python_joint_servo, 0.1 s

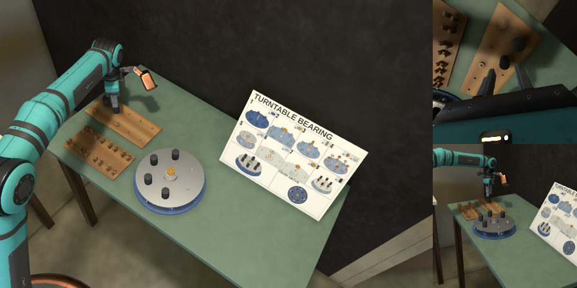R joints -25 20 82 0 77 65, 786 334 879, 0 0 -100, 65 76 0, 41. Camera 246 -393 1847, 53 26 -81, 60 -79 14
arm.servo_j([-0.431, 0.356, 1.433, 0.000, 1.348, 1.134])
arm.gripper.move(0.041)

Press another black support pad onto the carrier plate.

arm.servo_j([-0.431, 0.357, 1.444, 0.000, 1.337, 1.133])
